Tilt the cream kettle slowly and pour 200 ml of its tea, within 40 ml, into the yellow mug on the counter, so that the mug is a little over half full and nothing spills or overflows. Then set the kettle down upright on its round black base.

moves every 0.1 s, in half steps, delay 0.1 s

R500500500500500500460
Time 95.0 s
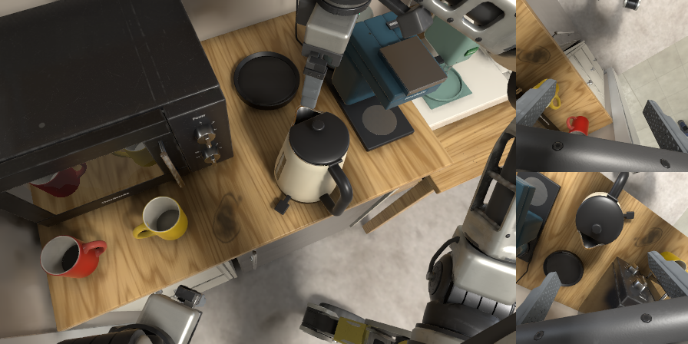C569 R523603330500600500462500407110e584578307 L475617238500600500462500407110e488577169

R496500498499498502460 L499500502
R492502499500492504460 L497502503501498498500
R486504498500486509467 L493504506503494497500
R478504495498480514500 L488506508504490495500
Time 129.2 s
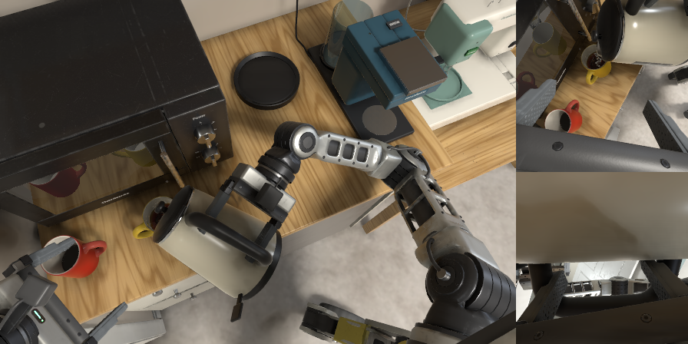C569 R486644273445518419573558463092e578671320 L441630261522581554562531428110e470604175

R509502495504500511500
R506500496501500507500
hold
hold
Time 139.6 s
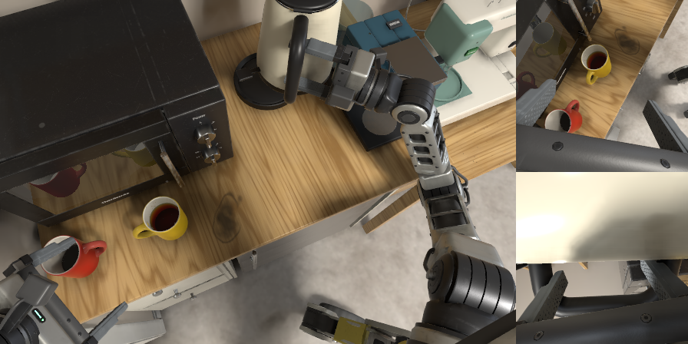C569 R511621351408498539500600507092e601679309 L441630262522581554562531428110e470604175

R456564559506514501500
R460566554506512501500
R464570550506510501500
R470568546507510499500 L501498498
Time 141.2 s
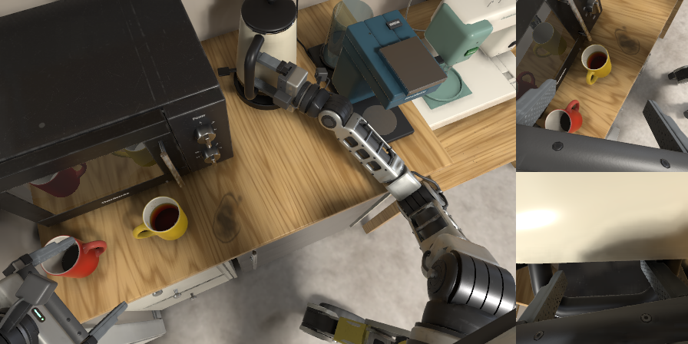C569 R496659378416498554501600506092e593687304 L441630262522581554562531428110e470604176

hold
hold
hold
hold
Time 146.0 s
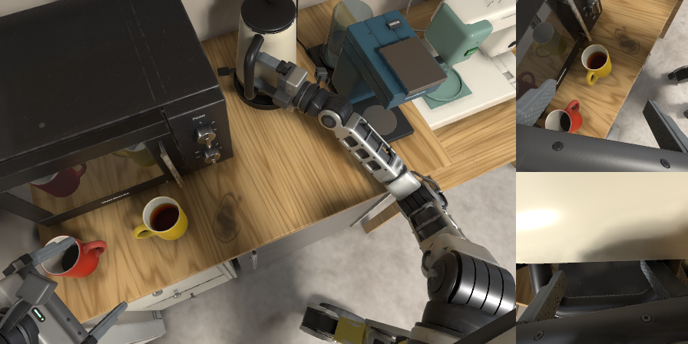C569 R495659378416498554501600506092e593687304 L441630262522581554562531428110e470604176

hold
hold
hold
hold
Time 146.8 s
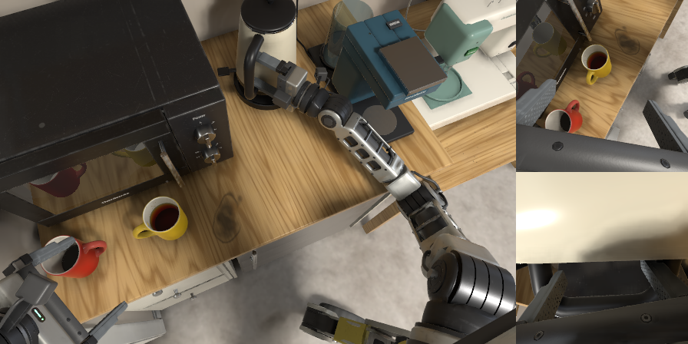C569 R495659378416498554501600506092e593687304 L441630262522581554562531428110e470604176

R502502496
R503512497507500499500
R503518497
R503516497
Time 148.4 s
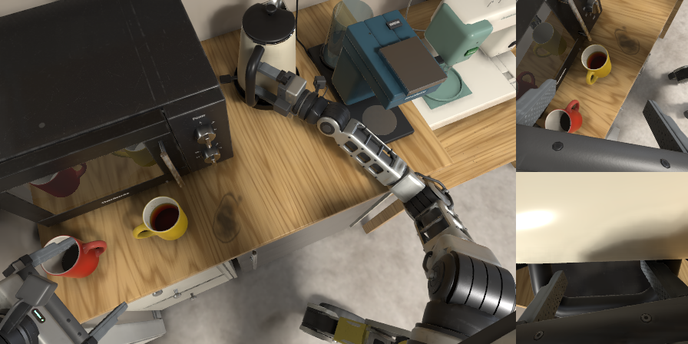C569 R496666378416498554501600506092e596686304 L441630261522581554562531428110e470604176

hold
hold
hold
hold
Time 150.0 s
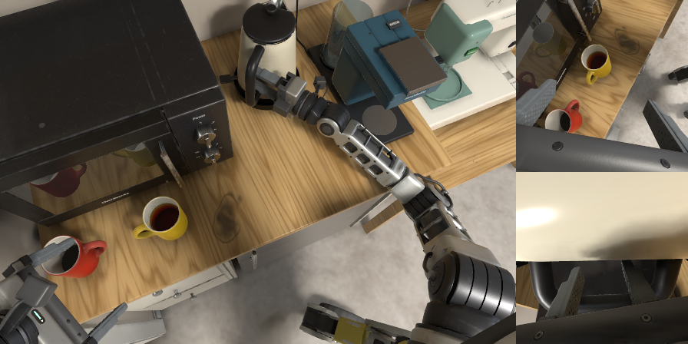C569 R496666378416497554502600507048e596687303 L441630261522581554562531428110e470604176

R520500485
R537500473
R545500459500500500540e539516458
R541496439500500500540e529530441
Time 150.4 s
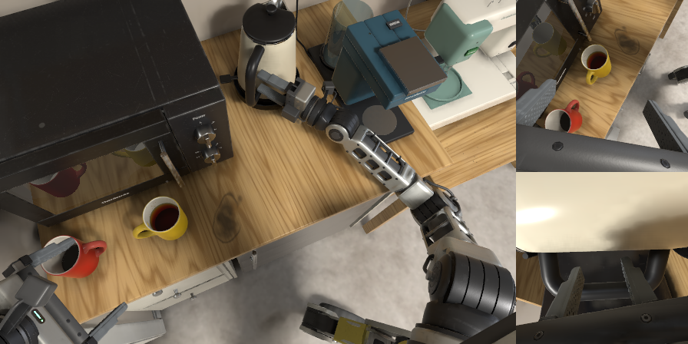C569 R502666373416497554502600507048e601687300 L441630261522581554562531428110e470604176

R531492426500500500540e518534431
R521492426500500500524e510532434
R515494434e506526443
R510496450
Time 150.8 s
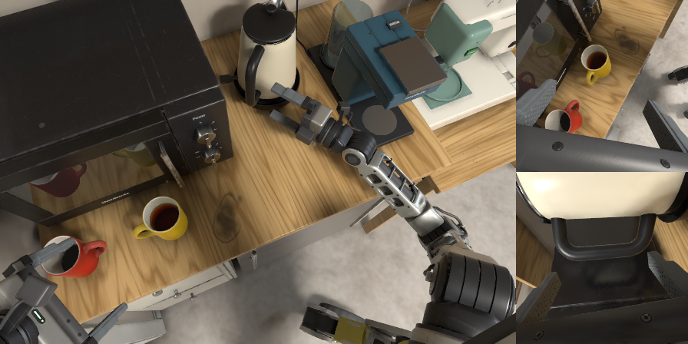C569 R509665357416498554502600507110e605694286 L441630261522581554562531428110e470604176

R507496466
R503498484
hold
R498500499
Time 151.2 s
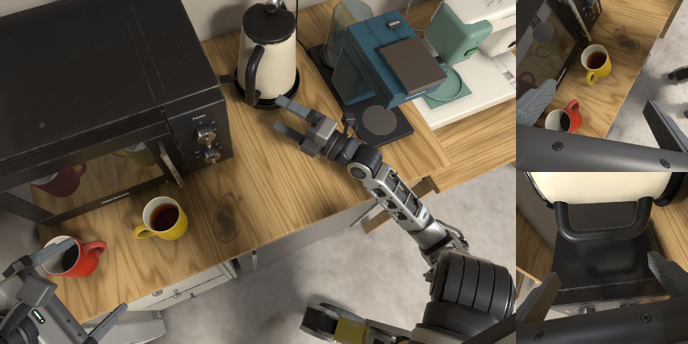C569 R510664351416498554502600507110e606697279 L441630261522581554562531428110e470604176

hold
hold
hold
hold
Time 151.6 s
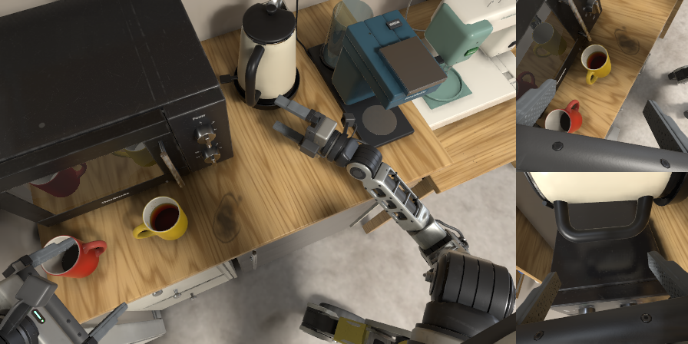C569 R510664351416498554502600507110e606697279 L441630261522581554562531428110e470604176

hold
hold
hold
hold
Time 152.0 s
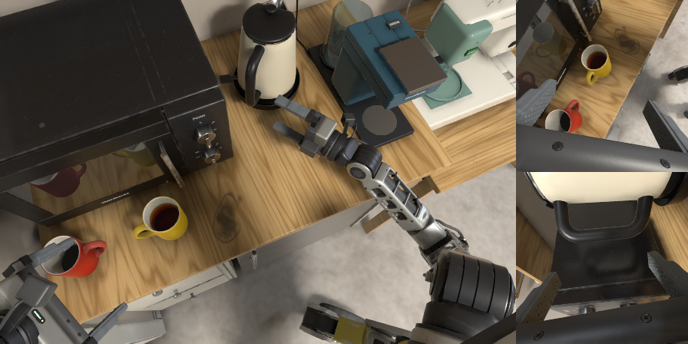C569 R510664351416498554502600507110e606697279 L441630261522581554562531428110e470604176

hold
hold
hold
hold
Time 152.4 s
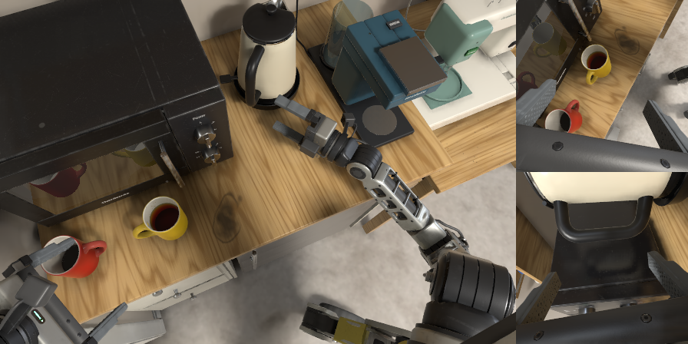C569 R510664351416498554502600507110e606697279 L441630261522581554562531428110e470604176

hold
hold
hold
hold
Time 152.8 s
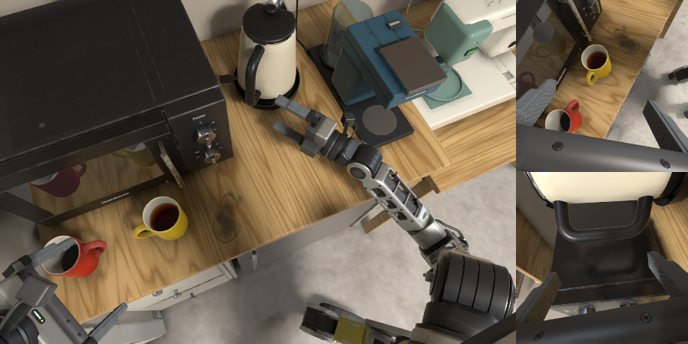C569 R510664351416498554502600507110e606697279 L441630261522581554562531428110e470604176

done
